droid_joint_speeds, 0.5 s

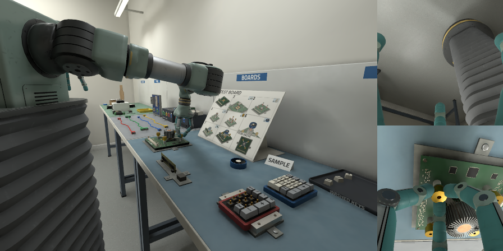R joints 65 63 -70 87 -125 103 70, 485 -422 51, -2 14 -99, -17 98 14, 14, tips 0 -17 145, 12 6 146, -12 6 146. L joints 108 27 -87 106 -112 118 -50, 444 90 283, 0 0 -100, 0 -100 0, 142, tips 0 82 147, 71 -41 147, -71 -41 147. Torso joints 377. Base. Camera -410 -476 300, 97 2 -22, 1 -100 -1

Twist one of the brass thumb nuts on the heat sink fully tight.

[-0.10, 0.03, 0.11, 0.06, -0.02, -0.05, 0.51, 1.00, 0.000, -0.001, 0.002, -0.001, 0.000, 0.002, 0.000, 0.000, 0.000, 0.00, 0.00, 0.00, 0.00, 0.00, 0.00, 0.00, 0.00, 0.000, 0.000, 0.000, 0.000, 0.000, 0.000, 0.000, 0.000, 0.000, 0.000, 0.000, 0.000, 0.000]
